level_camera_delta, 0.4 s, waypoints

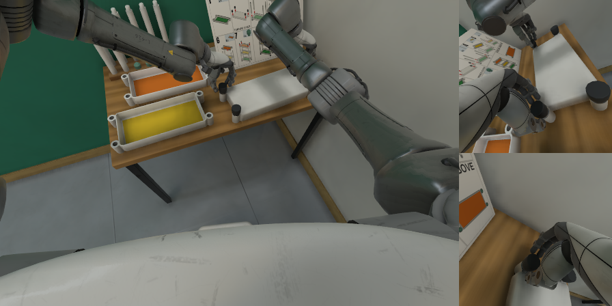R 271 518 701, 0 100 0, 98 0 18, 40, tips 14 22 134, 26 78 135, 6 78 135, -11 43 68. L -26 517 565, 0 100 -1, -76 -1 -64, 41, tips 14 -23 134, 26 -80 135, 6 -79 135, -11 -43 67. Base. Head -6 61. Camera 589, 0 88 48, 100 0 0

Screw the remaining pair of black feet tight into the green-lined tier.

R499500502500437501499t500500500i500500500m500500500r500500503 L500502500500437501499t500500500i500501501m500500500r500500504 B500500500
